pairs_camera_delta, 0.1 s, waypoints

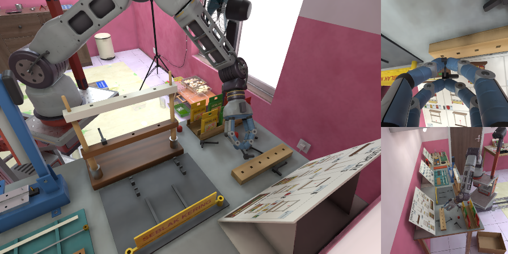R 168 60 684, 9 99 -7, 98 -8 17, 0, tips 19 -6 146, 18 9 147, -18 6 145, -18 -6 145. Base. Camera 572, 1 -77 -64

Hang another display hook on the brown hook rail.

position x=-40 y=-71 z=-4 rotation rx=-3.1 ry=-7.2 rz=+7.4 grip=+1 thumb thumb_x=+0 thumb_y=+8 thumb_z=-4 index index_x=+0 index_y=-13 index_z=-6 middle middle_x=+0 middle_y=-9 middle_z=-4 ring ring_x=+0 ring_y=+9 ring_z=-5 | base forward=-1 left=+1 turn_left=-0.1
